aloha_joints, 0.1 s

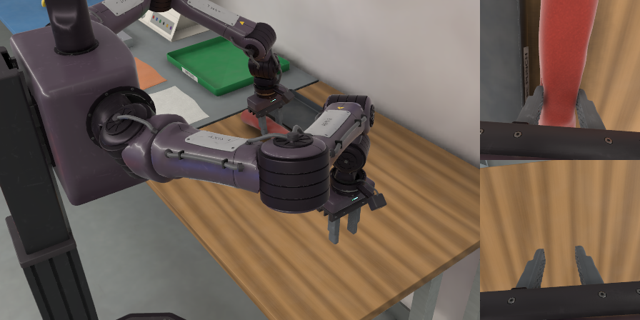R joints 116 66 -125 110 -76 6 37, 436 -336 102, 0 0 -100, -100 -7 0, 40. L joints 101 25 -123 82 -60 8 62, 570 159 44, 10 1 -99, -99 -7 -10, 41. Torso joints 704. Base. Camera -127 -984 909, 37 72 -59, 87 -49 -5
[1.763, 0.438, -2.149, 1.428, -1.051, 0.145, 1.075, 0.37, 2.027, 1.148, -2.190, 1.913, -1.321, 0.105, 0.648, 0.36, 0.704, 0.000, 0.000, 0.000]

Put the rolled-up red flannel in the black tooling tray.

[1.826, 0.476, -2.122, 1.497, -1.090, 0.132, 1.087, 0.29, 2.027, 1.149, -2.191, 1.914, -1.320, 0.104, 0.648, 0.36, 0.705, 0.000, 0.000, 0.000]
